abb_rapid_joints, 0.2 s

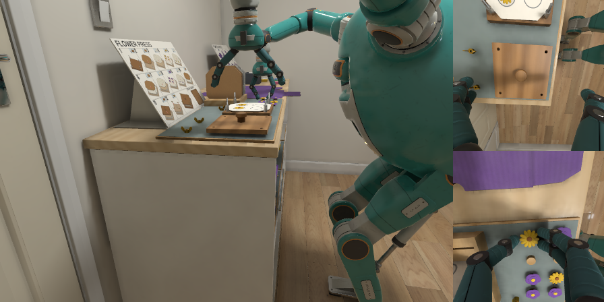R joints 116 95 -95 122 98 -75 -130, 429 -314 827, -2 -1 -100, -100 -1 2, 29, tips 0 -24 146, 12 22 147, -12 22 146. L joints 144 81 -102 124 -66 75 -113, 418 178 933, -1 -9 -100, -100 -1 1, 126, tips 0 91 135, 12 -90 136, -12 -90 136. Torso joints 367. Base. Camera 295 923 1016, 23 -91 -34, -97 -23 -4
T_ROB_R: MoveAbsJ [116.4,94.7,-94.8,122.1,97.5,-74.6,-129.6], vmax, fine, tool0;
T_ROB_R: g_MoveTo 28.8;
T_ROB_R: Set_thumb [0.0,-23.7,145.7];
T_ROB_R: Set_index [11.5,22.2,146.5];
T_ROB_R: Set_middle [-11.5,22.2,146.5];
T_ROB_L: MoveAbsJ [143.6,81.1,-102.3,124.0,-65.5,74.8,-113.2], vmax, fine, tool0;
T_ROB_L: g_MoveTo 126.1;
T_ROB_L: Set_thumb [0.0,90.6,135.4];
T_ROB_L: Set_index [11.5,-89.9,136.4];
T_ROB_L: Set_middle [-11.5,-89.6,136.2];
Set_torso [367.2];
Set_base [0.0,0.0,0.0];

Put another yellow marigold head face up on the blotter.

T_ROB_R: MoveAbsJ [116.5,94.8,-94.8,122.1,97.7,-74.7,-129.7], vmax, fine, tool0;
T_ROB_R: g_MoveTo 21.3;
T_ROB_R: Set_thumb [0.0,-20.5,145.7];
T_ROB_R: Set_index [11.5,19.1,146.5];
T_ROB_R: Set_middle [-11.5,19.4,146.5];
T_ROB_L: Set_thumb [0.0,90.8,135.3];
T_ROB_L: Set_index [11.5,-88.9,136.7];
T_ROB_L: Set_middle [-11.5,-89.7,136.1];
Set_base [-0.2,-0.1,0.0];
